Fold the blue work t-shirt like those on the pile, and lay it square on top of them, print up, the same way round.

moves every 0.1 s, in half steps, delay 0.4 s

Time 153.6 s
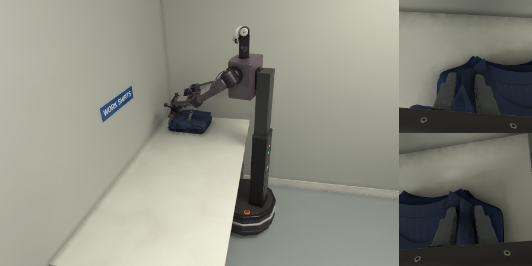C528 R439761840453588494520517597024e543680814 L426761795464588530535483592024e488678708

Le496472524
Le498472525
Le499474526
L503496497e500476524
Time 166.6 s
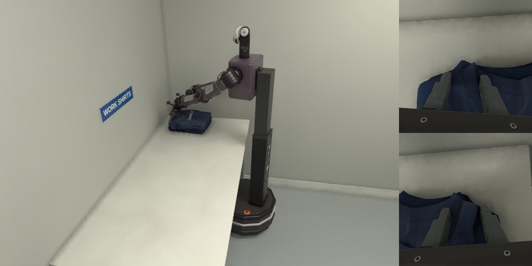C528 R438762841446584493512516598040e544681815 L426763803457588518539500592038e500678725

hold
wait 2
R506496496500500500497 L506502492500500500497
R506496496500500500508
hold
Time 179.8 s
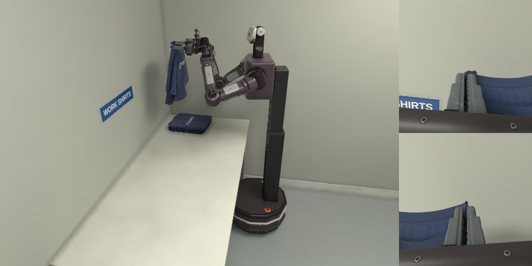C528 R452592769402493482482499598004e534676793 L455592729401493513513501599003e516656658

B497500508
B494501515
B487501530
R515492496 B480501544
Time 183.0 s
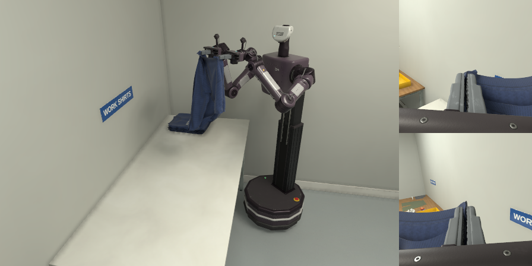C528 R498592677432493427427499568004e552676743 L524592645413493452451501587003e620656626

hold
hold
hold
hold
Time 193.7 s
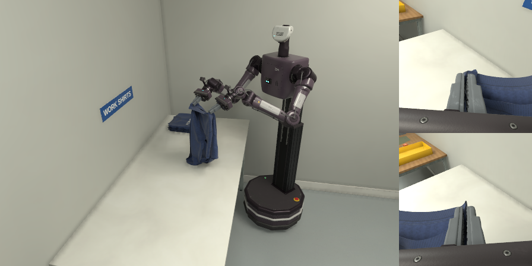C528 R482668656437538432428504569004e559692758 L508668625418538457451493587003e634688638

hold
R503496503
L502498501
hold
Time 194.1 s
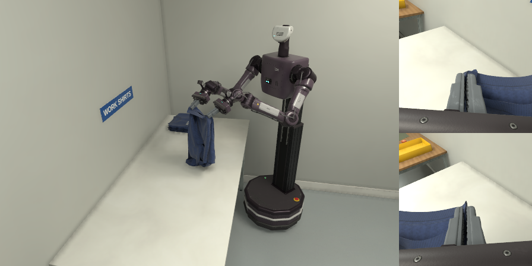C528 R479671650438540433428505569004e558689754 L505671619419540458451492587003e632688639

B501501500
B506503500
B514507500
B521511500
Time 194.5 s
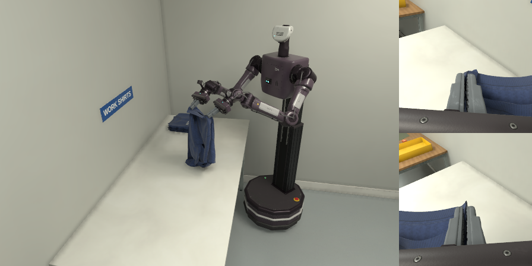C528 R479671650438540433428505569004e558689754 L506671619419540457451492587003e632688639

L499504493500500500500 B528515500
B533518500
B538520500
B541522500
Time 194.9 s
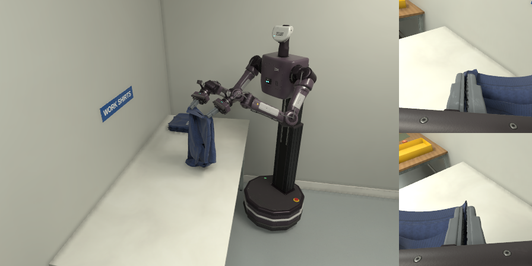C528 R478670649438540432428505569004e556689751 L504670617419540457451492587003e630688637

B542523500
B542523500
B542522500
B540521500
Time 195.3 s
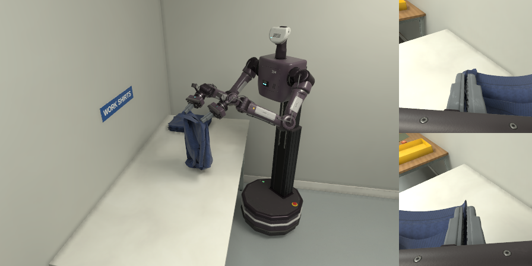C528 R470671633438540433428505569004e548689737 L496671602419540458451492587003e623688623

B536519500
L503496503 B531517500
B526514500
B519510500
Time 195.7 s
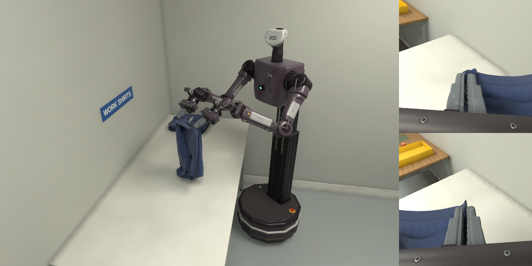C528 R460671615438540433428505569004e538689719 L486671583419540458451492587003e612688604

B512506500
hold
hold
hold
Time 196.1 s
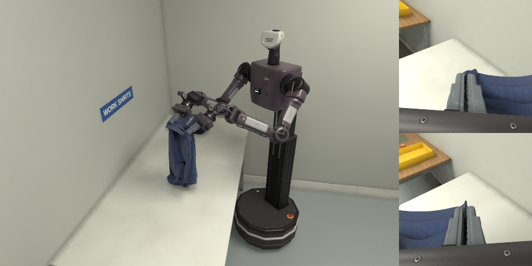C528 R452671600438541433428505569004e530690705 L478671569419540458451492587003e605688590

hold
hold
hold
hold
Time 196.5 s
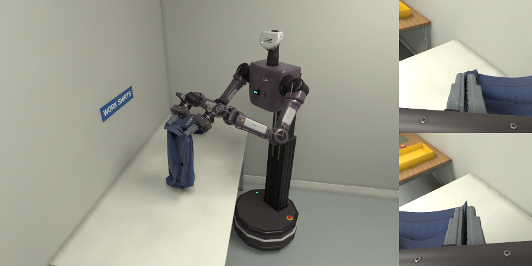C528 R450671598438540433428505569004e528690702 L476671566419540458451492587003e603688587

hold
hold
hold
hold
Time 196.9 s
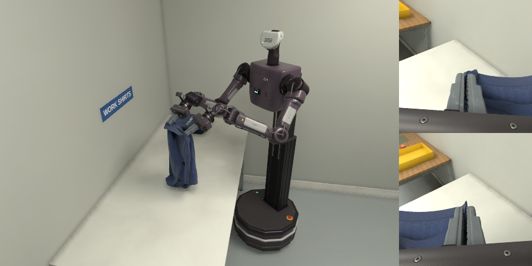C528 R450671598438540433428505569004e528689702 L476671567419540458451492587003e603688587

hold
R502498501 L502498501
hold
hold
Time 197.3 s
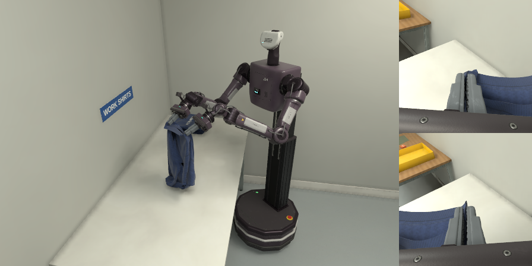C528 R450670598438540433428505569004e528689702 L476670567419540458451492587003e603688587

hold
hold
hold
hold
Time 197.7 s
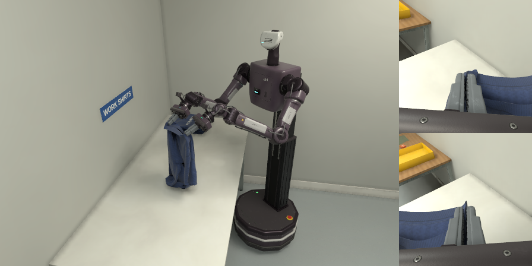C528 R450671598438540433428505569004e528689702 L476671567419540458451492587003e603688587

hold
hold
hold
hold
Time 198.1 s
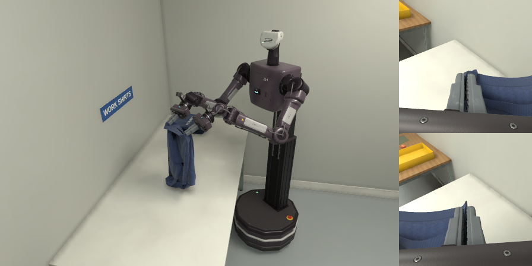C528 R450671598438540433428505569004e528689702 L476671567419540458451492587003e603688587

hold
hold
hold
hold
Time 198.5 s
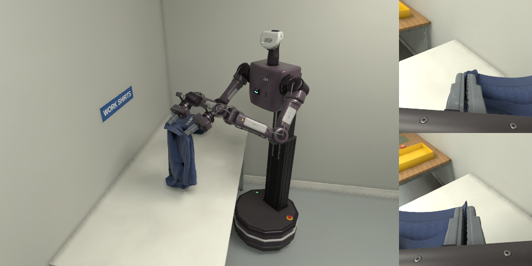C528 R450671598438540433428505569004e528689702 L476671567419540458451492587003e603688587

hold
hold
hold
hold
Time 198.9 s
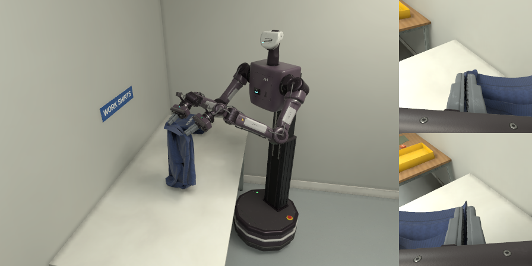C528 R450671598438540433428505569004e528689702 L476671567419540458451492587003e603688587

hold
hold
hold
hold
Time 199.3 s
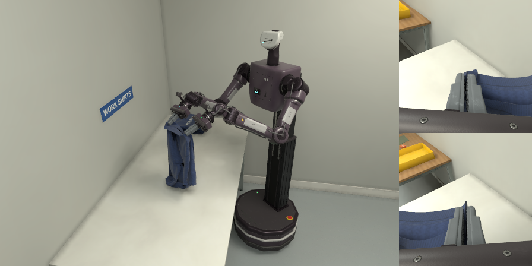C528 R450671598438540433428505569004e528689702 L476671567419540458451492587003e603688587

hold
hold
hold
hold
hold
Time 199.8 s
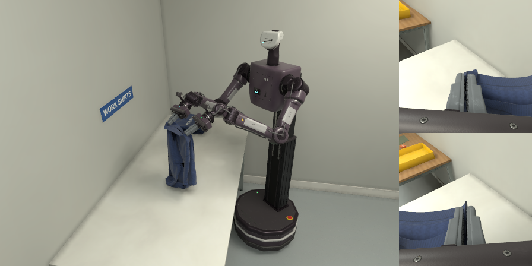C528 R450671598438540433428505569004e528689702 L476671567419540458451492587003e603688587

hold
R505498504 L505498502
R506498505 L506498505 B502500500
R508498506 L508498506 B504500500
R508498508 L508498506 B505501500
R509500509 L508500506 B505501500
R513498510 L514498508 B507501500
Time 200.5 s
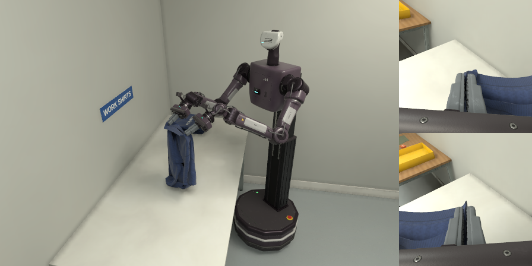C528 R450671598438540433428505569004e528689702 L476671567419540458451492587003e603688587

R515496511 L517498510 B508500500
R514498513 L517498512 B508501500
R516500514 L516498514 B509501500
R519498515 L518498514 B511501500
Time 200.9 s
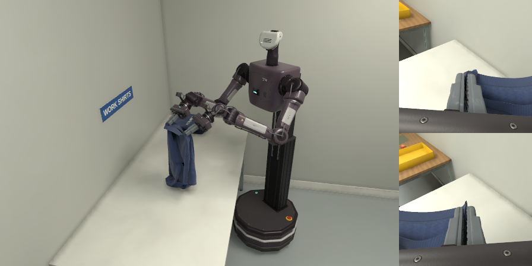C528 R450671598438540433428505569004e528691702 L476671567419540458451492587003e602689586

R519496515 L520500513 B512501500
R519500515 L520500513 B512501500
R523498517 L522498514 B512501500
R524498520 L525496518 B513501501
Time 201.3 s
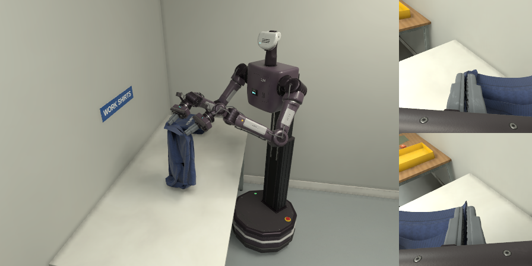C528 R450670598438540432428505569004e526692701 L476670567419540458451492587003e602690583

R526498520 L526498520 B514501501
R526498520 L524498520 B515501500
R524498520 L524498520 B516502500
R524500520 L526500520 B516502500
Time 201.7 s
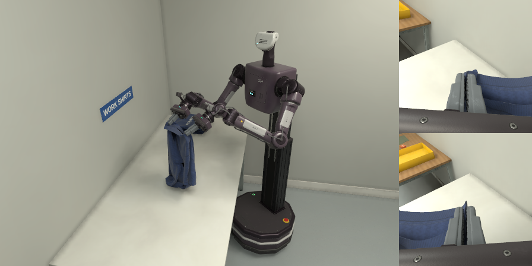C528 R450671598438540433428505569004e524695701 L476671566419540458451492587003e600691579

R527498519 L527500519 B516502500
R528498521 L529498519 B516501500
R529496524 L530496522 B516501500
R529498524 L530498522 B517501500
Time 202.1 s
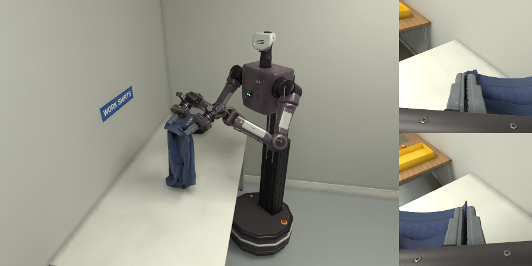C528 R450670598438540432428505569004e522698699 L476670567419540457451492587003e599692574

R527498523 L527498523 B517502500
R526500520 L526500520 B517502500
R529500519 L527500519 B517502500
R528498521 L529498519 B516501500
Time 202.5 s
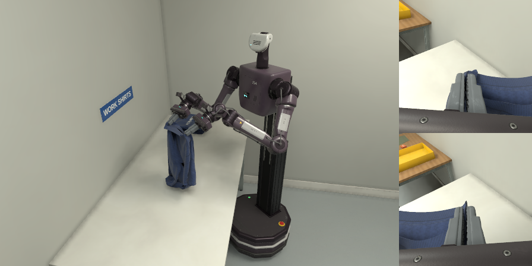C528 R450670598438540432428505569004e520700698 L476670566419540457451492587003e597692568

R528498521 L528498521 B516501500
R527498523 L527496523 B516502500
R525498522 L526498520 B515502500
R525500518 L525500518 B515501501
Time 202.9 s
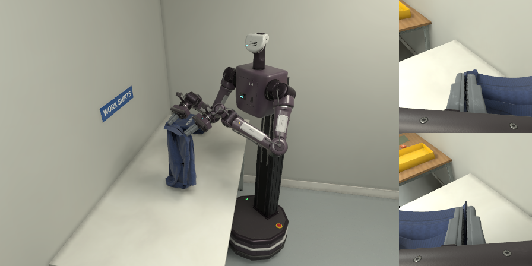C528 R450671597438540432428505569004e518703697 L476671566419540457451492587003e595691560

R525498518 L525498518 B515501501
R522498519 L524498520 B514501500
R522498519 L522498519 B513501500
R522498519 L521498516 B512501500
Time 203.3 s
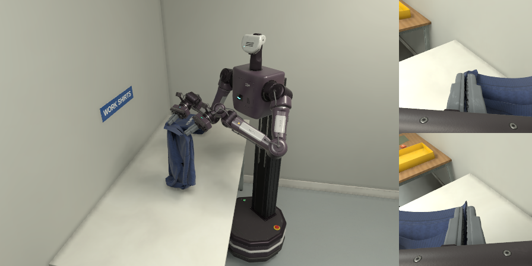C528 R450671597438540432428505569004e516705696 L476671566419540457451492587003e593688552

R521498516 L520498518 B512501500
R519498515 L519500515 B511501500
R516498514 L518500514 B510501500
R515500511 L516498514 B509501500
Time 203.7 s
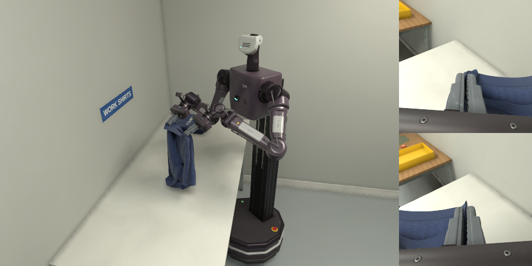C528 R450670597438540432428505569004e514706695 L476670566419540457450492586003e590684544

R515500511 L515498511 B508501500
R515498511 L513500510 B507501500
R513498510 L511498509 B506501500
R509498509 L509498509 B505500500
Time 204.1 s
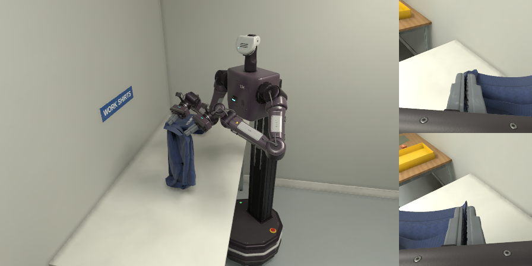C528 R450670597438540432428505569004e513707694 L476671566419540457451492587003e587679537

R506498505 L508500506 B504500500
R506498505 L506500505
B501500500
L505498504
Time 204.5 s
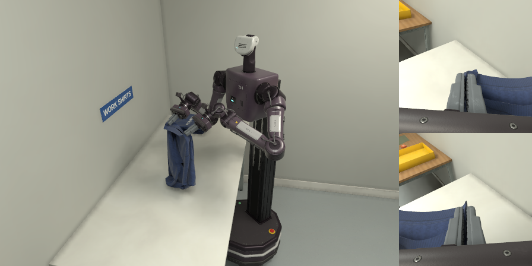C528 R450670597438540432428505569004e512707694 L476670566419540457450492586003e585676533

hold
hold
hold
hold
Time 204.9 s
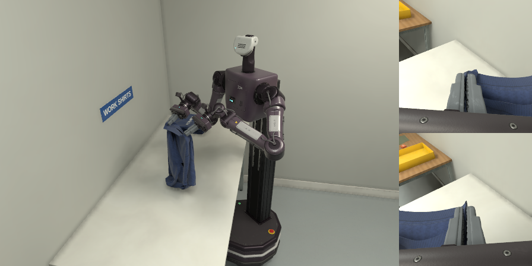C528 R450670597438540432428505569004e512708694 L476671566419540457451492587003e584675532

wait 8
R503498503500500500540
R503498503500500500540
R502498501500500500540
R502500501500500500540
R502500501500500500535
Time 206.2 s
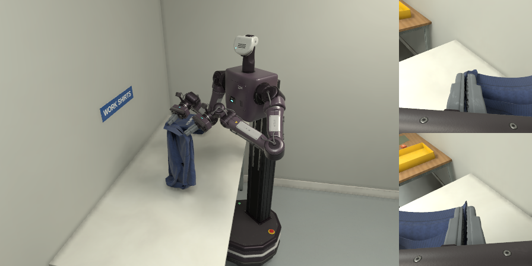C528 R450670597438540432428505569004e512708694 L476671566419540457451492587003e584675532

hold
L503498503
hold
hold
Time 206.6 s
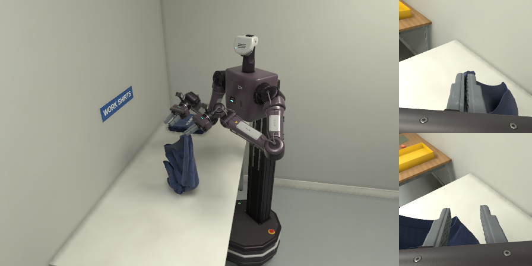C528 R450670597438541433428505569046e512708694 L476671566419540457450492586003e584675532

hold
hold
hold
L501496503
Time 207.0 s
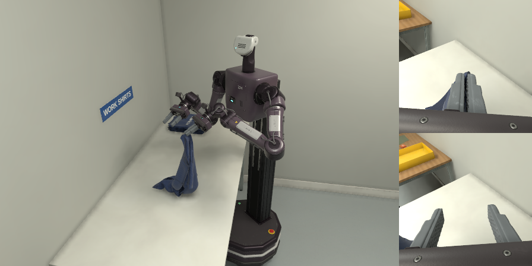C528 R450670597438541433428505569060e512708694 L476671566419540457450492586003e584675532

L499484502499500502500
R503498503 L497472501498500504500
R504500506499498502500 L497464501496498505500
R502502510498496504500 L496458500496498505500
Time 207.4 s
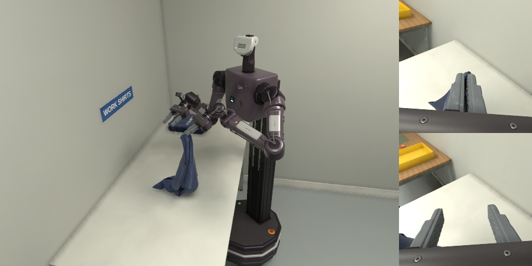C528 R450670597438541433428505569060e512708694 L476671566419540457450492586003e584675532

R501502512497496503500 L493452501496500505500
R501500513497496503500 L495450502495498506500
R502502514497494503500 L494446499492498508500
R502502514496494505500 L493442497493498506500
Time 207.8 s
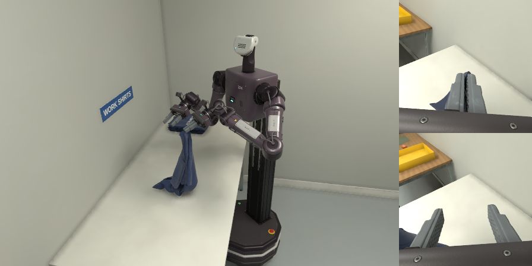C528 R450671598439540432427505568060e513708694 L475664565418537456450493586003e582675532

R502502514496494505500 L494442499495498506500
R501502518496494505500 L494438499494498508500
R503504519496494505500 L492436499492498508500
R503504519496492505500e518502504 L491436500492500508500
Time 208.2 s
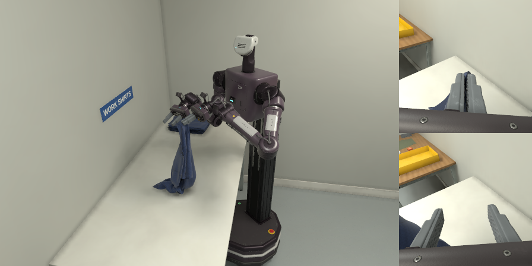C528 R450671600441537428424505565060e520709693 L473653565417532454450494586003e576674533

R503502519496492505500e516502503 L492434499494500508500
R503504517496494505500 L492434499494498508500
R503504517496494505500 L492434499492498508500
R503504519496492505500 L492434499492498508500
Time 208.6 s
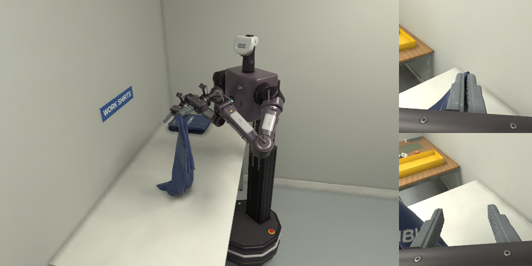C528 R450672604443532425421504561060e525710695 L471640564416525452449496586003e569673534

R503504519496492505500 L494436499495498506500
R503504519496494505500 L495438498494498508500
R503502519496494505500 L494440499494498508500
R503502517496492505500 L495442498493498506500
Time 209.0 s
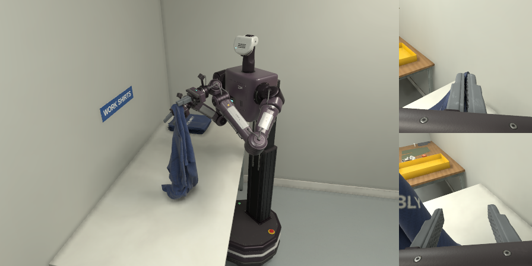C528 R450673607446527421418503557060e529710697 L468626564415518450449497586003e562670536

R504504515496494505500 L494446499493500506500
R502502514496494505500 L494448499495500506500
R503502512496494505500 L496450498495498506500
R503502512498496504500 L498458499496498505500
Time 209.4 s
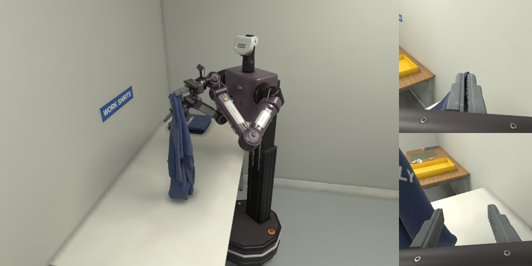C528 R450674611449523417415502553060e531710702 L466612563415511448447498585003e555665537

R504502511498496504500 L498462499496500505500
R502500510 L500468500496500505500
R502500505497498501500 L502482501
L503494499
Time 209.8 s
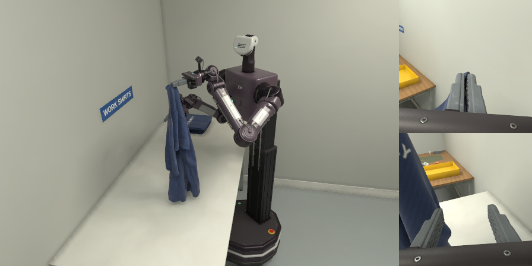C528 R450675614452519414413501549060e533709705 L464602563415506447447500585003e550660539

R502498501500500500500
hold
hold
hold
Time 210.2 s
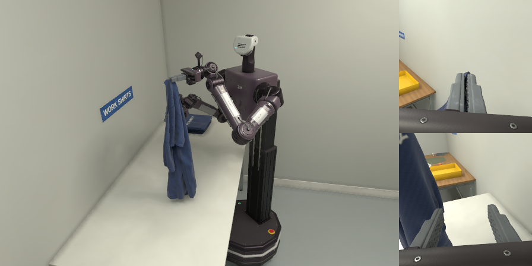C528 R450676616454517413412500547060e534709707 L463597563415503447447500585003e548657539

hold
R503498499
R503498497
hold
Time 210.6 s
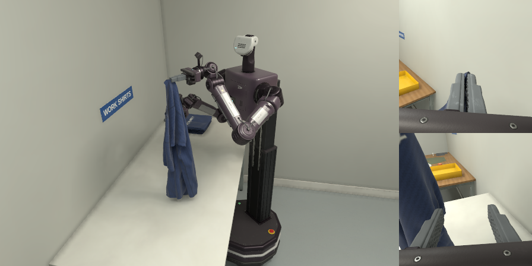C528 R450676616454517413412500547060e534709707 L463597562415503447447500585003e548658539

hold
hold
hold
hold
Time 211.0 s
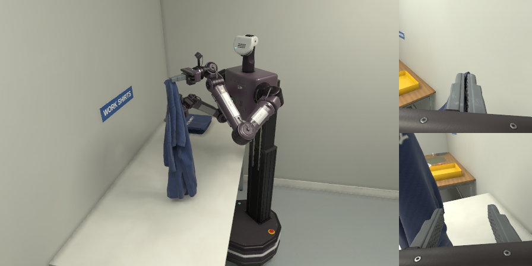C528 R450675615454517413412500547060e534709707 L463597562415503447447500585003e548658539

hold
hold
hold
hold
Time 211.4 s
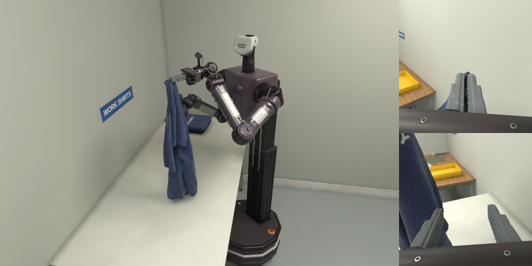C528 R450675615454517413412500547060e534709707 L463597562415503447447500585003e548658539

hold
hold
hold
hold
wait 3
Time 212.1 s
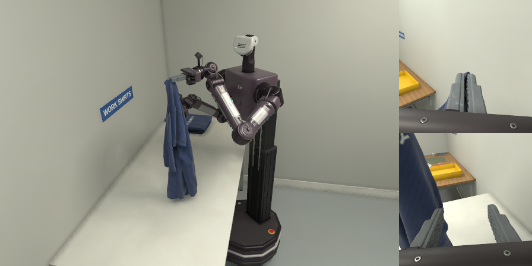C528 R450675615454517413412500547060e534709707 L463597562415503447447500585003e548658539

hold
hold
hold
hold
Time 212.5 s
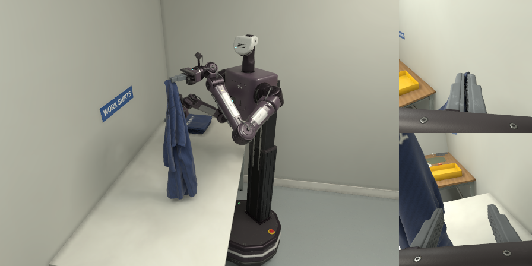C528 R450675615454517413412500547060e534709707 L463597562415503447447500585003e548658539

hold
B501501498
B503506489
B508514473
B513522457
B517528444
B519532437
B521534433
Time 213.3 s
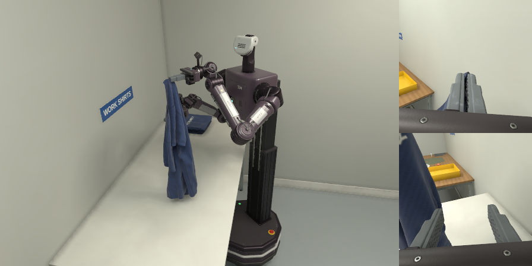C528 R449675617452517414413500549060e534709706 L462597564414503449449501586003e547658539

B520533435
B518529441
B514524452
B510517466
